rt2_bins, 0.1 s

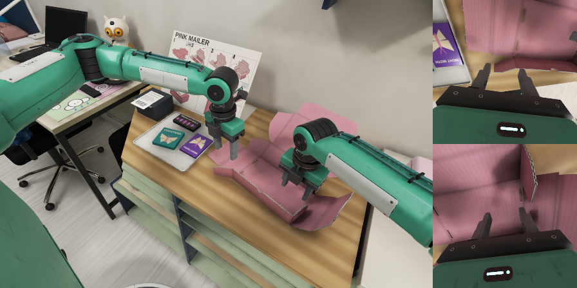R 628 -121 46, 6 -3 -100, -11 -99 2, 56. L 570 91 106, 1 -11 -99, -15 -98 11, 56. Base. Camera 201 -178 575, 55 46 -70, 65 -76 1

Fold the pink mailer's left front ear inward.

0 128 129 119 128 127 128 125 116 138 120 126 129 129 124 128 128 128
